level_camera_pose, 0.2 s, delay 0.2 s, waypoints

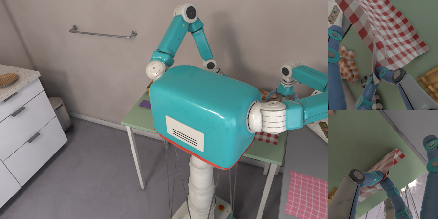R 549 846 1055, 5 99 12, -40 13 -91, 0, tips 0 -8 121, 75 0 122, 0 3 119, -75 0 122. L 303 846 1169, 55 82 -16, -40 8 -91, 0, tips 0 -4 120, 75 0 122, 0 -9 126, -75 0 121. Base. Camera 1095, -6 62 78, 100 9 0
R637711514505599512460513409000t500500500i500500500m500500500r500500500 L576712542555582484460508409000t500500500i500500500m500500500r500500500 B500500500

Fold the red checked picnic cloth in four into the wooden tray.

R641719523507599516458517411000t500527476i501500500m500467465 L580719552552584485460509409000t500473472m500546447r499500500
